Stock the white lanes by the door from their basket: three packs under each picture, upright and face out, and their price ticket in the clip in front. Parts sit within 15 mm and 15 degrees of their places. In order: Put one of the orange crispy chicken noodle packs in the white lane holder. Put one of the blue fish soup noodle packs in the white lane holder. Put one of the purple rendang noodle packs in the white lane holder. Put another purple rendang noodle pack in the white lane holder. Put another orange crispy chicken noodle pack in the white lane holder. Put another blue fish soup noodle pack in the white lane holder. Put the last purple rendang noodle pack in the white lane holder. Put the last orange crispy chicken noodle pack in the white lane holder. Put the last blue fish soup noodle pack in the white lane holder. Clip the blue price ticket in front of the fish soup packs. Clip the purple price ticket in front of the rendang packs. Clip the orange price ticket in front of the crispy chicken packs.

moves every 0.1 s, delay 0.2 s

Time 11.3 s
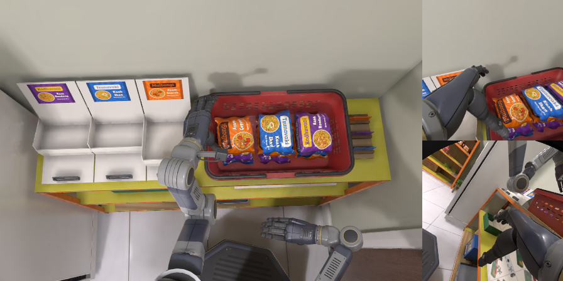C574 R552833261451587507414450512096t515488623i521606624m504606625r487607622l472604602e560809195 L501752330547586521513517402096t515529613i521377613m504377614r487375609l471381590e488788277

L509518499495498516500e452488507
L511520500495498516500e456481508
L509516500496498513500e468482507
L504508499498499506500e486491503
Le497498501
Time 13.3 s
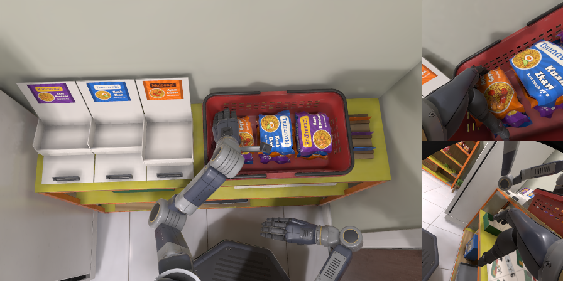C574 R552833261451587507414450512096t515488623i521606624m504606625r487607622l472604602e560809195 L514790333516599502513500401096t515531612i521377613m504376613r487375609l471381590e464792272

hold
hold
hold
hold
hold
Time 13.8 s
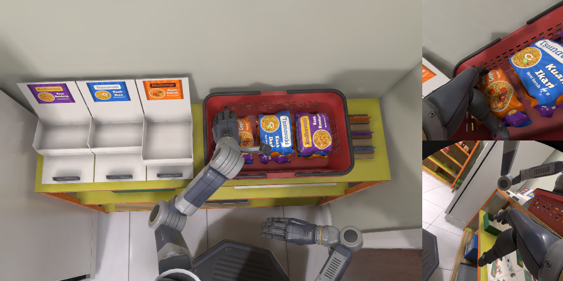C574 R552833261451587507414450512096t515488623i521606624m504606625r487607622l472604602e560809195 L514790333516599502513500401096t515531612i521377613m504376613r487375609l471381590e464793271

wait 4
L500498499t500493504i500507505m500507505r500506505l501507506
L500498500t500487508i500513509m500512509r500512509l501512510
L500498501t500488507i500513509m500512509r500512508l500512510
Li500513507m500512507r500513508l500511507
L500498500i500515505m500513504r500512505l500512507
L500497500t500506497i500515504m500513502r500512503l500509505
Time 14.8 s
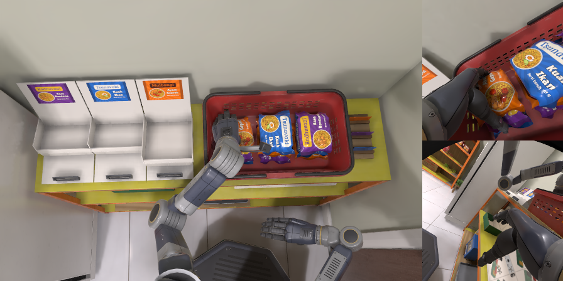C574 R552833261451587507414450512096t515488623i521606624m504606625r487607622l472604602e560809195 L514790333516599502513500401096t515522618i521387621m504387622r487386618l472393600e464793271

L500497500t500509494m500511501r500512501
L501498500i500509501m500506500r500511500l500503502
L501498500i500507501m500505500r500505500l501503502
L500498499t499499500i500502501m499500500r500506500l501504502
L500498499t499493504i500503501m500501500
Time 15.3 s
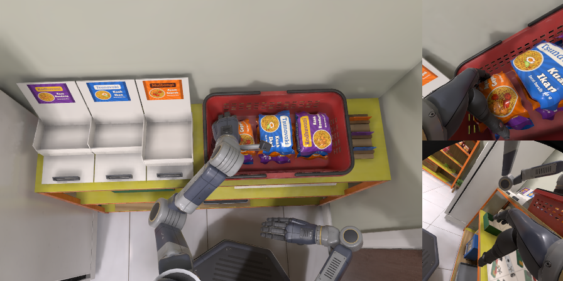C574 R552833261451587507414450512096t515488623i521606624m504606625r487607622l472604602e560809195 L514789334516599502513500401096t516530613i521403625m504403625r487404621l472403606e464792272

L500498499t500488506i500507501m500502500
Lt500485507i500510501m500504500
hold
L501498499t500490505
Lt500491504r500502500
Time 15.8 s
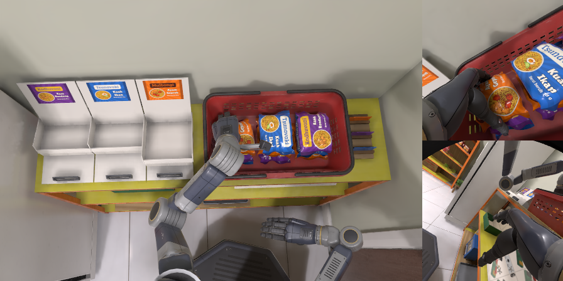C574 R552833261451587507414450512096t515488623i521606624m504606625r487607622l472604602e560809195 L514788334516599502513500401096t516523616i520407626m504406625r487407621l473406607e464791273

Li500506500m500501500r500503500l500502501
L500499499t500491503i500506500m500502500l500503501
Lt500491503i500507500m500503500r500504500
L500498499t499492502l500503501
L500497499t499493502i500507500m500503500r500503500l500503501
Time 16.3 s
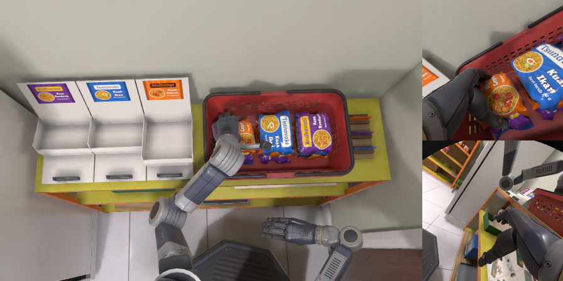C574 R552833261451587507414450512096t515488623i521606624m504606625r487607622l472604602e560809195 L514788334516599502513500401093t516517620i520409626m504408625r487408621l473407608e464791273

L500496499t499493502r500503500
L500495499t499493502m500502500l500503501
L500494499t499493502i501507500m500502500r500503500l500503501
L500491499t499493502m500503500r500503500l500504501
L500488499t499489503i500511500m500506500r500507500l500507501
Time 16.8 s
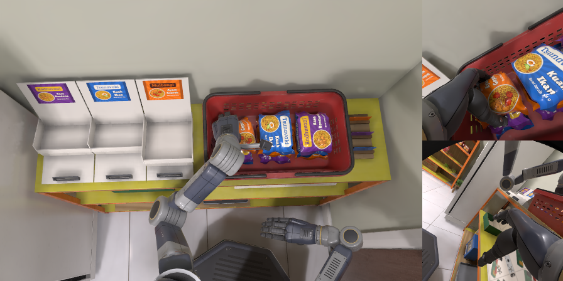C574 R552833261451587507414450512096t515488623i521606624m504606625r487607622l472604602e560809195 L514786334516599502513500401086t517512621i520411625m504411625r487411621l472409608e464791273

L500484499i500511500m500506500l500507500
L500483499t498489503i500511500m500506500r500506500l500506500
L500488499t498485504i500515499m500509499r500510500l500510500
Lt499488503i500512499r500509500l500510501
Lt499491503i500509500m500505500r500508500
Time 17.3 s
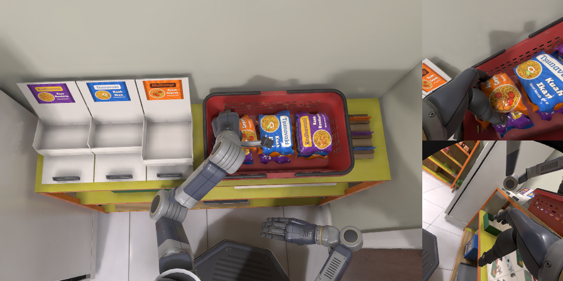C574 R552833261451587507414450512096t515488623i521606624m504606625r487607622l472604602e560809195 L514779334516599502513500401080t516511623i521416625m504417625r487418621l473415609e465787277

Lt499493502l500501500
Lt499493502
Lt499492502i501506500
Lt499493502i501505500m500500499
Lm500499500
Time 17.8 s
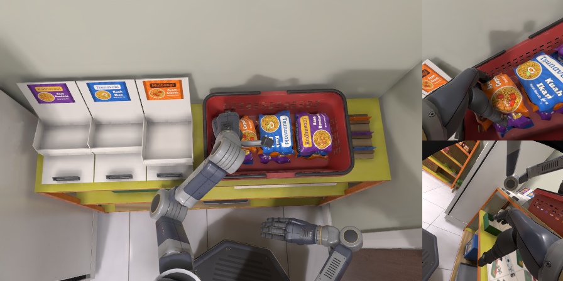C574 R552833261451587507414450512096t515488623i521606624m504606625r487607622l472604602e560809195 L514779334516599502513500401078t516513623i520419626m504423625r487425622l473420609e465786278

Lt499493502
hold
Lt499491503m500501500
hold
Li500506499
Lt499491503
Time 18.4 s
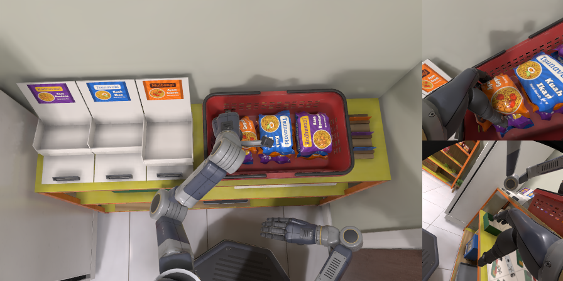C574 R552833261451587507414450512096t515488623i521606624m504606625r487607622l472604602e560809195 L514779334516599502513500401080t516515622i521419626m504422625r487426622l473420609e465786278

Lt499492502
Lt499493502i500505500
hold
hold
hold
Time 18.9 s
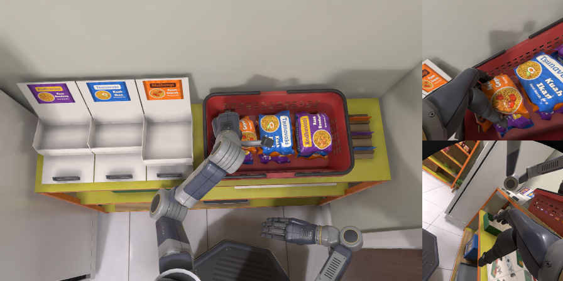C574 R552833261451587507414450512096t515488623i521606624m504606625r487607622l472604602e560809195 L514779334516599502513500401079t516515622i521419625m504422625r487426622l473420609e465786278

Lt500491503
Li500506500
hold
Lt499492503
hold
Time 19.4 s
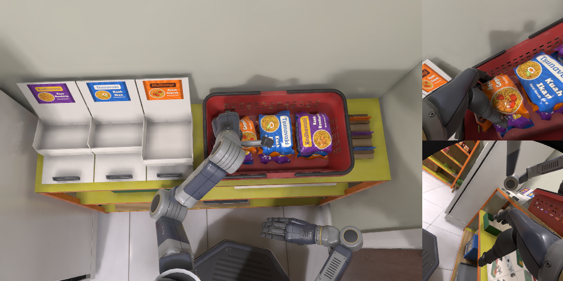C574 R552833261451587507414450512096t515488623i521606624m504606625r487607622l472604602e560809195 L514779334516599502513500401079t516515622i521418626m504422625r487426622l473420609e465786278

Lt499493502i500505499
hold
hold
L500480499
L499462499
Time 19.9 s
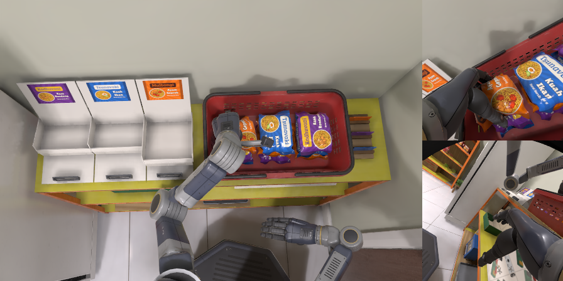C574 R552833261451587507414450512096t515488623i521606624m504606625r487607622l472604602e560809195 L514779334516599502513500401079t516515622i521419625m504422625r487426622l473420609e465786278

L496457502501502501500t500492503i500505500e500470522
L491463505502504502500e495472517
L487472507504508505500
L485480507506513507500
L483484509508515508500
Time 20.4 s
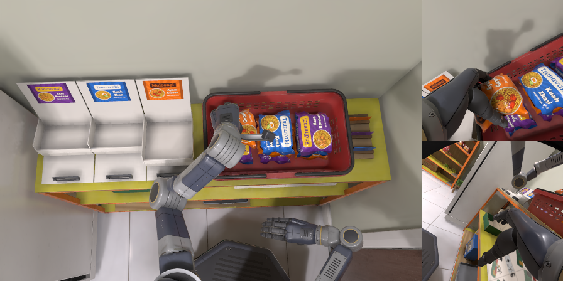C574 R552833261451587507414450512096t515488623i521606624m504606625r487607622l472604602e560808195 L512763335514599503510502401079t516515622i521419625m504422625r487426622l473420609e465775286

L482486510508515508500
L481488510508515508500t499493502
L480488509508515508500
L482490507509514509500
L484492505511512509500
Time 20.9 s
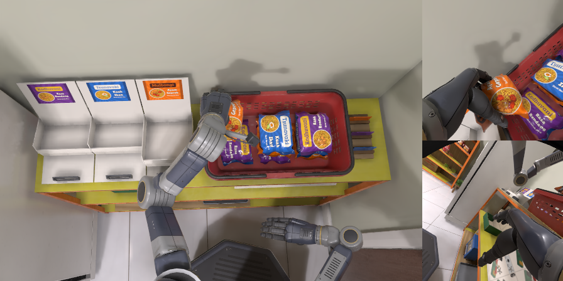C574 R552833261451587507414450512096t515488623i521606624m504606625r487607622l472604602e560808195 L502755341502599514482514403079t516515622i521418625m504422625r487426622l473420609e457771287

L486494503512511509500t499492503
L487495502513510509500
L487496501513510510500
L487496501513510510500
L487497501513510509500
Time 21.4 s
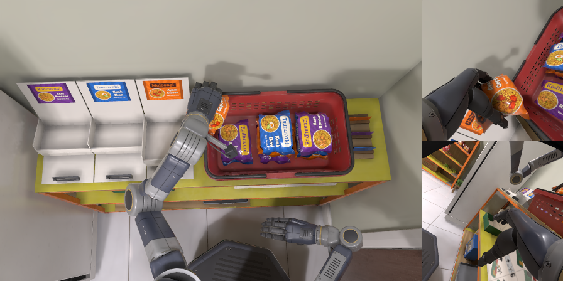C574 R552833261451587507414450512096t515488623i521606624m504606625r487607622l472604602e560808195 L493751345490593535457528414080t516515622i521419625m504422625r487426622l473420609e448773282

L486498501513510509500t500493502e485513481
L486499501513510509500
L486500500513510509500
L487501500512510509500t499492503
L487502500511510510500t499491503i500506500
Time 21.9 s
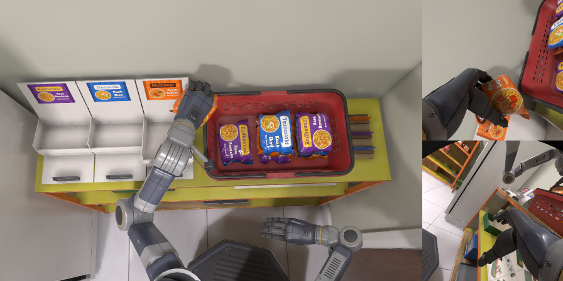C574 R552833261451587507414450512096t515488623i521606624m504606625r487607622l472604602e560808195 L484749348483579559436537432079t516515622i521419625m504422625r487426622l473420609e441780272

L487503499509511512500
L487504499507512513500t499492503
L487505500506513512500
L487506499506513512500t499493502i499505500
L486507498506513513500
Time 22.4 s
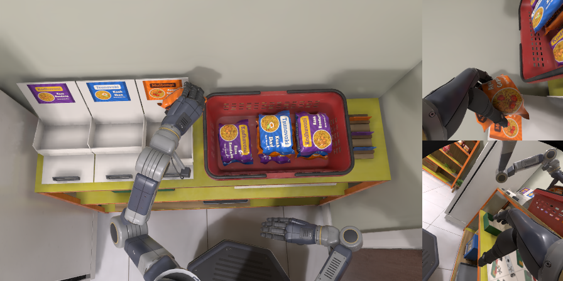C574 R552833261451587507414450512096t515488623i521606624m504606625r487607622l472604602e560808195 L477751349483563576417533454079t516514622i522418626m504422625r487426622l473420609e436786262

R501500499 L487507498507512513500t499493502
L488508499507512513500
L489509499506513513500t499492503
L489510499506513513500i500506500
L490512499506512513500
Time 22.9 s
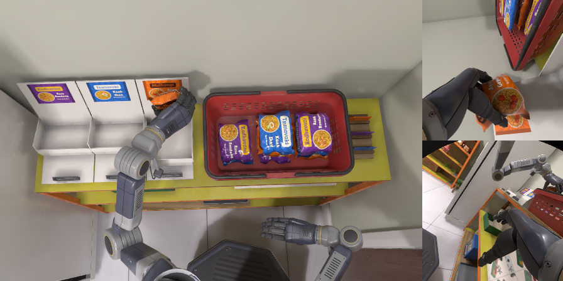C574 R552833261451587507414450512096t515488623i521606624m504606625r487607622l472604602e560808195 L470755349489550586403515479079t516514622i521418626m504422625r487426622l473420609e433788254

L491519499504508509500t499492503
L492526499502504505500t499494502i500505499e504511486
L496532500501502503500e508514485
L498534500
L500533500
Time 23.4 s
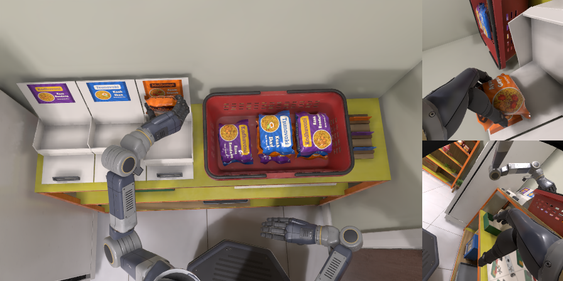C574 R552833261451587507414450512096t515488623i521606624m504606625r487607622l472604602e560808195 L465764349497541591400498497078t516514622i521419626m504422625r487426622l473420609e433791249

L500531499
L501523498
L501516497
L501512496
L501511496t499494502
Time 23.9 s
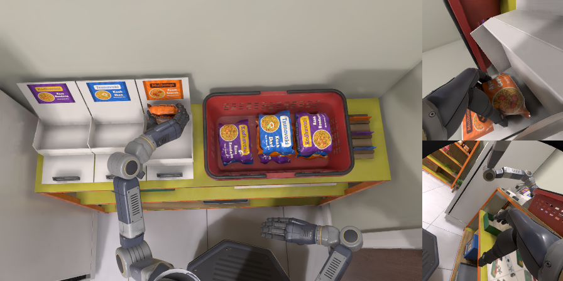C574 R552833261451587507414450512096t515488623i521606624m504606625r487607622l472604602e560809195 L464781350497541591400497498078t516514622i521419625m504423625r487426622l473420609e440799242

L501506497
hold
hold
L500499499
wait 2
L501499499
hold
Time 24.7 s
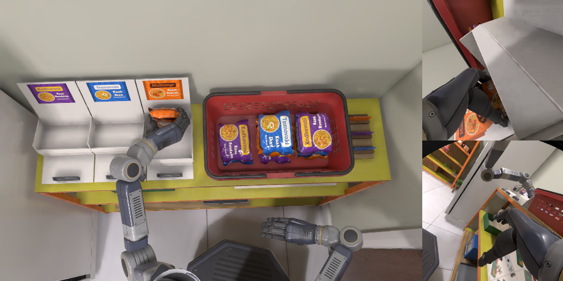C574 R552833261451587507414450512096t515488623i521606624m504606625r487607622l472604602e560809195 L464786349497541591400497498078t516514622i521419625m504423625r487426622l473420609e443801239

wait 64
Ll500501500
hold
hold
hold
hold
hold
hold
L500499499t499497501i500498500m500494500r500495501l499496500
Lt496506497i500479497m500479498r500477499l499483496
L500500500t500514492i500467492m500460491r500458491l498468487
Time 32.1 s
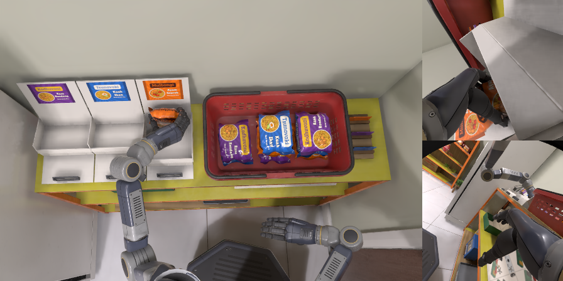C574 R552833261451587507414450512096t515488623i521606624m504606625r487607622l472604602e560809195 L464786349497541591400497498078t516514623i521419625m504422625r487426622l473421609e443801239

L500500501t502516490i500467489m500460488r501462491l498467483
Lt500512492i500476490m500474490l501480488
L500499501t499505496r500487494l501491492
L501498501i500495497l501496495
L501496501
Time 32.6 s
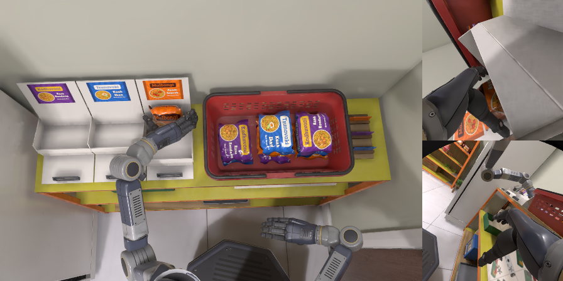C574 R552833261451587507414450512096t515488623i521606624m504606625r487607622l472604602e560809195 L464786349497541591400497498096t516530613i521379614m504377614r488382614l471383593e443801239

L500494501
L500492501l499497497
L501489499
L501484497
L501478494e489492504
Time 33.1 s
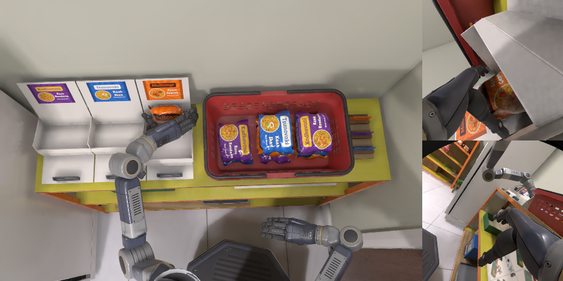C574 R552833261451587507414450512096t515488623i521606624m504606625r487607622l472604602e560809195 L464784351497541591400497498096t515531612i521377612m504376613r487376610l472382591e441800241

L501472490
L501466489
L502463490
L509466492499497499500
L515473494497493498500
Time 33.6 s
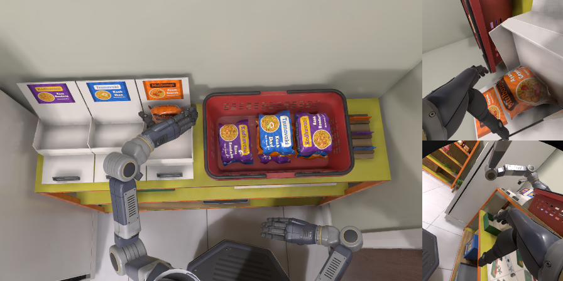C574 R552833261451587507414450512096t515488623i521606624m504606625r487607622l472604602e560809195 L464770347496541591400497498096t515531612i521377612m504376613r487376610l471381590e436795244

L517483497495489498500
L517492500494485498500
L518495501494483497500
L519495500494483497500
L520495500493483497500e504486526
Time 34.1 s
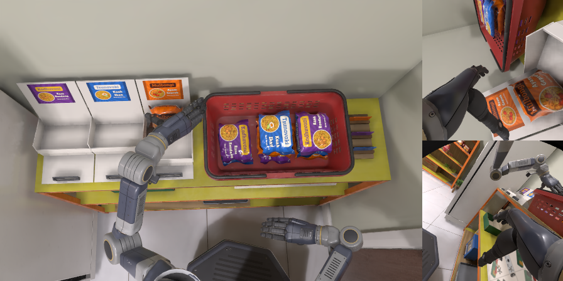C574 R552833261451587507414450512096t515488623i521606624m504606625r487607622l472604602e560809195 L471760345481549585402499479096t515531612i521377612m504376613r487376610l471381590e432789252

L521495501493483496500e506484529
L521495501494483496500
L521495501494483497500
L521496501493483497500
L520496501493484497500
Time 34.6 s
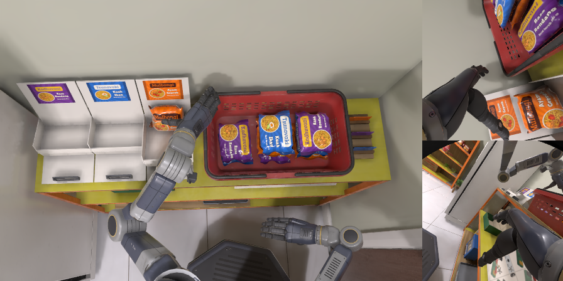C574 R552833261451587507414450512096t515488623i521606624m504606625r487607622l472604602e560809195 L480758346459560569414501449096t515531612i521377612m504376613r487376610l471381590e436782266

L520496500494484497500
L520496499494483496500
L523497498495483494500
L526497497497484493500
L527497496498484493500
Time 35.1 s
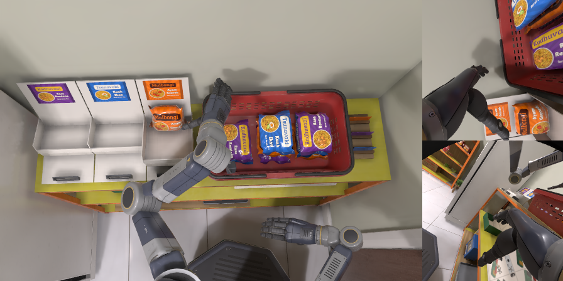C574 R552833261451587507414450512096t515488623i521606624m504606625r487607622l472604602e560809195 L491757346446571545435498424096t515531612i521377612m504376613r487376610l471381590e448771282

L527497495498484492500
L527498494499484492500
L527498494499484492500e528486511
L527499493498484492500e515473512
L527499493498484492500e499452514
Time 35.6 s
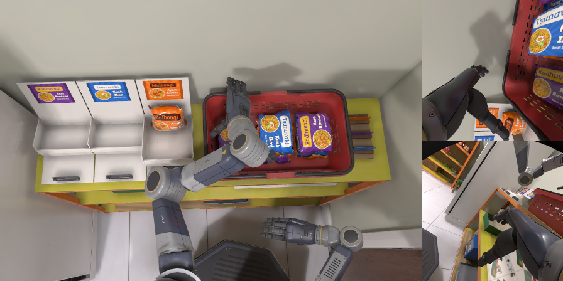C574 R552833261451587507414450512096t515488623i521606624m504606625r487607622l472604602e560809195 L506757343446580525461503408096t515531612i521377612m504376613r487376610l471381590e465765291

L525500492499485490500e499455511
L525501491500487487500e506472506
L528502490500491484500e513490503
L529502490501493483500e514503501
L529504489502494483500
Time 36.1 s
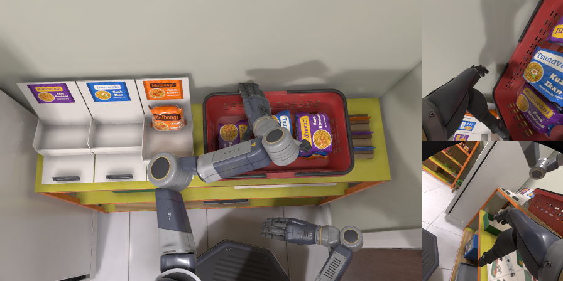C574 R552833261451587507414450512096t515488623i521606624m504606625r487607622l472604602e560809195 L520757339457590510487505401096t515531612i521377612m504376613r487376610l471381590e469747297

L529504489502494483500
L528504489502494482500
L526504489501494483500
L516503492501496490500
hold
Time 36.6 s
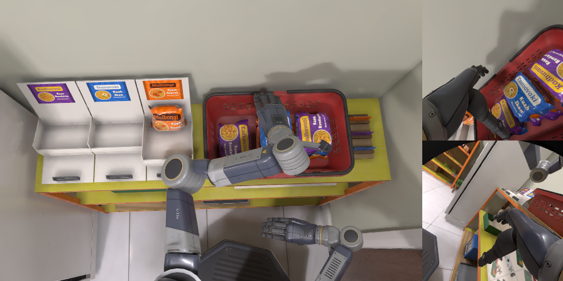C574 R552833261451587507414450512096t515488623i521606624m504606625r487607622l472604602e560809195 L537760334488599510502510401096t515531612i521377612m504376613r487376610l471381590e477752297

L500499499500500500500
hold
L501502500499500500500t500502497i500498498m500497498r500497498l499497497
L510516505496500500500
L519531509492500500500
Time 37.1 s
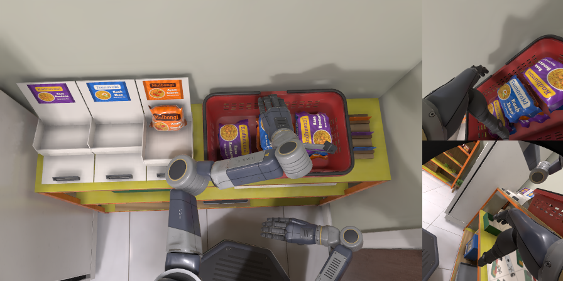C574 R552833261451587507414450512096t515488623i521606624m504606625r487607622l472604602e560809195 L541760333493599510505510401096t515531612i521376612m504376613r487376610l471381590e480754296

L519537509493500500500e511513495
L513537506495500500500e504513495
L506535502
L501532499
L499523499
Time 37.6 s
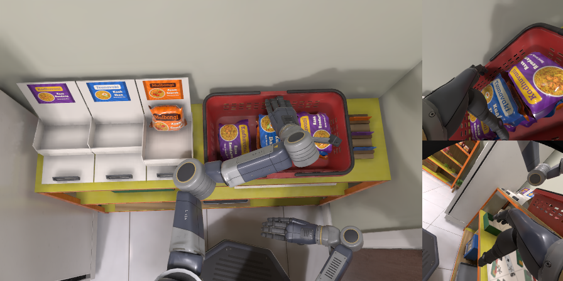C574 R552833261451587507414450512096t515488623i521606624m504606625r487607622l472604602e560808195 L548778336492600499505499400096t515533609i521375610m504373611r487373608l470378587e484759294

L499514499
L500507499t500500501
hold
hold
hold
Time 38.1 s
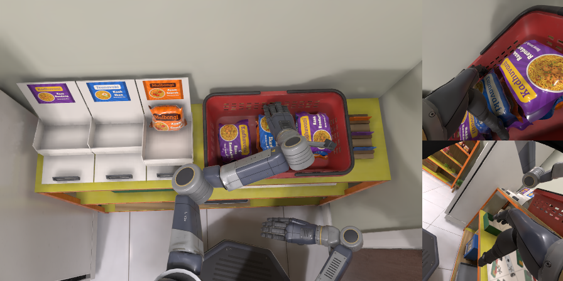C574 R552833261451587507414450512096t515488623i521606624m504606625r487607622l472604602e560808195 L548787336493600499505499400096t515533610i521375610m504373611r487373608l470378587e483766292

hold
hold
hold
L500500500t500492506i500507506m500509507r500509507l502508508
Lt500488508i500510508m500512509r500513509l502511510
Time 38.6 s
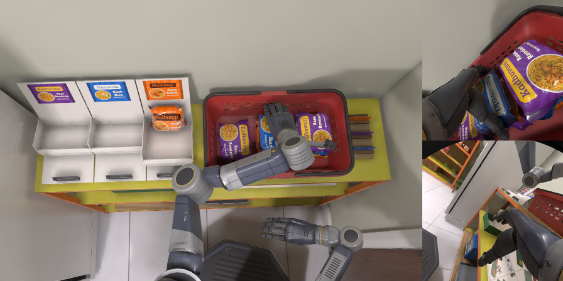C574 R552833261451587507414450512096t515488623i521606624m504606625r487607622l472604602e560808195 L548787336493600499505500400096t515533610i521375610m504373611r487373608l470378587e483766292

L500499501t500488508i500511509m500512509r500513509l501511510
Li500512508m500513508r500513508l500511508
L499499501i500513508m500513506r500512505l500510507
L499499501t500495502i500516506m500514504r500513503l500509506
L499498501t500494503i500514504m500512501r500510501l500507504
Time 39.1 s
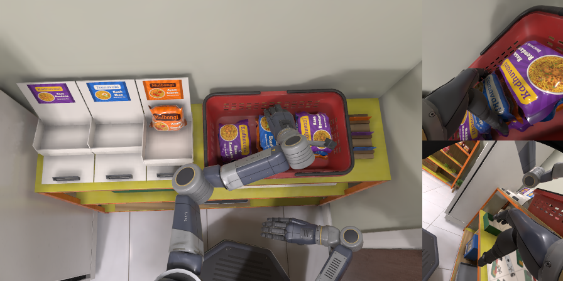C574 R552833261451587507414450512096t515488623i521606624m504606625r487607622l472604602e560808195 L548787337493600499505499400096t515523618i521387621m504388623r487389620l472393600e483766292

L500498500t500496501i500505502m500502501r500505500l500503502
L500498500t500488504i500505501m500504500r500505500l500504502
Lt500482505i500507501m500505501r500504500
L500497499i500508501m500506500
hold
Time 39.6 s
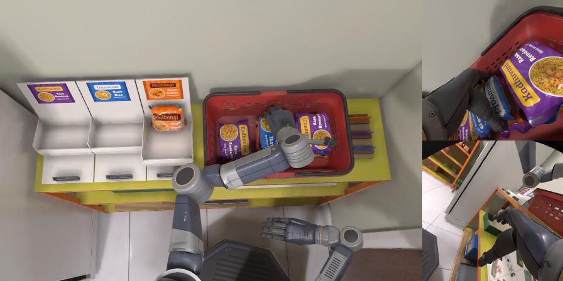C574 R552833261451587507414450512096t515488623i521606624m504606625r487607622l472604602e560808195 L548787338493600499505500400096t515518620i521402627m504399626r487401621l472402606e483766292

L500498499t500489502i500501499m500503499r500502500l500501500
L499498500t500490502i500501499m500503500r500503500l500502501
L499498500t499490503i500504499m500508500r500504500l500502501
Lt499490504i501506498m500508500r500510500l500506502
L500498499t499493503i501504498m500506500
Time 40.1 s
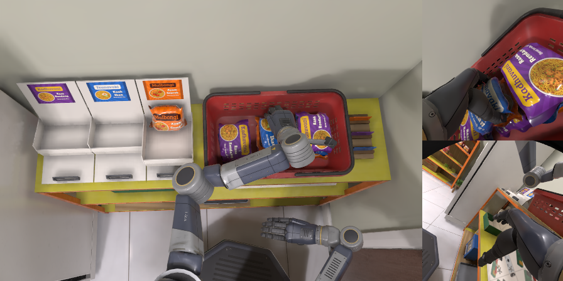C574 R552833261451587507414450512096t515488623i521606624m504606625r487607622l472604602e560808195 L548786338493600499505500400084t517506623i520410628m504404625r487405621l472406607e483765292

Lt499495501i501500498
L500498499t498497501r500504500l500503501
L499497499t498501500i500498500m500500499l500503500
L499495499i500499500m500501500r500504500l500503500
L500494499
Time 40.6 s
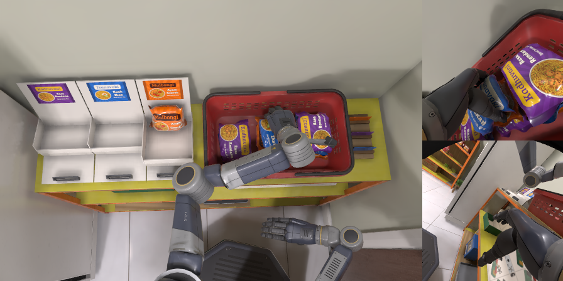C574 R552833261451587507414450512096t515488623i521606624m504606625r487607622l472604602e560808195 L548785338493600499505499400082t516508624i521412626m504410626r487412621l472411609e483765293

L500491499
L500488499
L500485499t499495502i500501500
L500483499t499490503i500504500m500503500
L499489499t499488503i500505500e500492503
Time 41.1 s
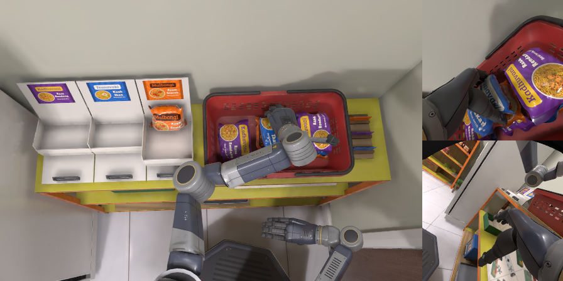C574 R552833261451587507414450512096t515488623i521606624m504606625r487607622l472604602e560808195 L548781338493600499505500400085t516511624i521411626m504410626r487414621l472413609e484763293

L499495499t499491502i500504500
Lt499496501i500501500
Lt499499500l501502500
Lt499499500m500501500r500503500
Lt499499500i500499500
